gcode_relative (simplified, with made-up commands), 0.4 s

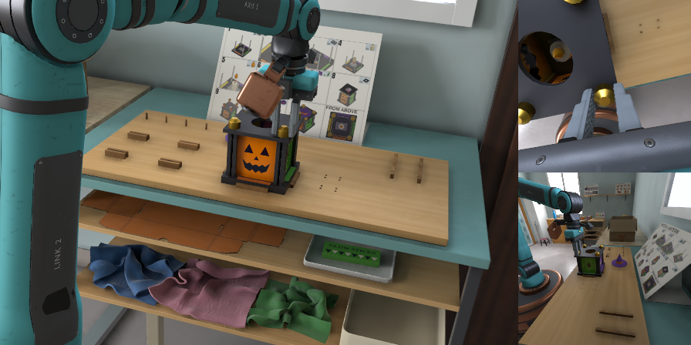R 664 -156 157, 0 -1 -100, 5 -100 1, 24. Camera -422 -457 607, 86 27 -44, 33 -94 7

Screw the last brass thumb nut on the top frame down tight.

G91 G1 X0.0 Y0.0 Z0.0 A0.0 B0.0 C0.0 S0.0
